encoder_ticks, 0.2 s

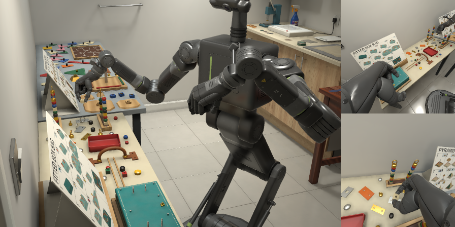R joints 3 39 42 107 32 -92 43, 376 -583 168, 30 25 -92, 51 -86 -7, 5, tips 15 32 124, 16 60 125, 7 45 63, -10 42 56, -22 42 51. L joints 75 52 -39 99 103 -91 15, 430 202 375, -27 -28 -92, -76 65 2, 29, tips 15 -16 124, 15 -78 125, 6 -44 74, -10 -41 66, -22 -39 59. Torso joints 344. Base. Camera 1232 872 826, -64 -65 -41, -71 70 1
2085,2494,2522,3268,2416,997,2532,5,15,32,124,16,60,125,7,45,63,-10,42,56,-22,42,51,2896,2640,1609,3174,3221,1008,2213,29,15,-16,124,15,-78,125,6,-44,74,-10,-41,66,-22,-39,59,344,0,0,2048

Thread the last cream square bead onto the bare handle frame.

2016,2545,2686,3216,2613,959,2308,0,16,46,119,18,47,120,7,45,63,-11,42,56,-22,42,51,2896,2640,1609,3174,3220,1008,2213,30,15,-16,124,15,-77,125,6,-43,74,-10,-41,65,-21,-39,59,344,0,0,2048
